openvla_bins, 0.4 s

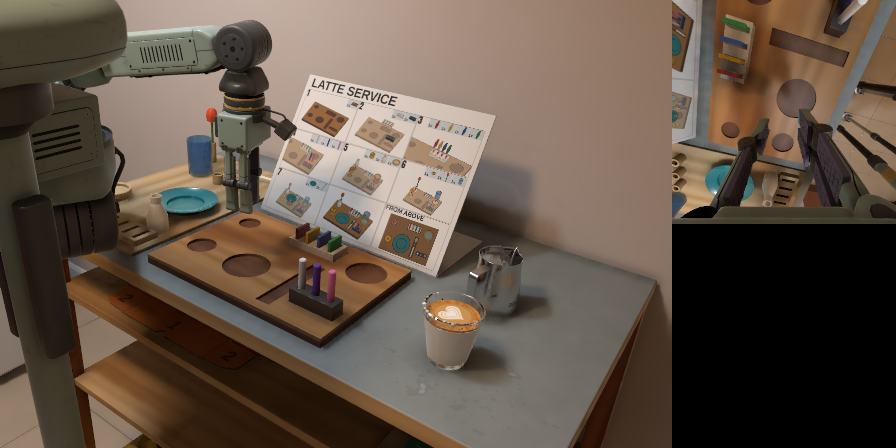R -149 -47 1036, -5 90 44, -36 39 -85, 36. Base. Camera 546, 6 -90 -43

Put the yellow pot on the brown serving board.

56 107 174 128 128 128 140 128 128 128
